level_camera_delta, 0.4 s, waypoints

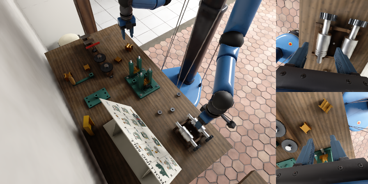R -75 690 843, -2 100 -1, 93 2 37, 41. L 314 784 310, 0 100 1, -84 0 -55, 66. Base. Camera 880, -1 85 53, 100 1 0

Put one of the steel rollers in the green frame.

R500500500 L496556499499499500500 B500500500
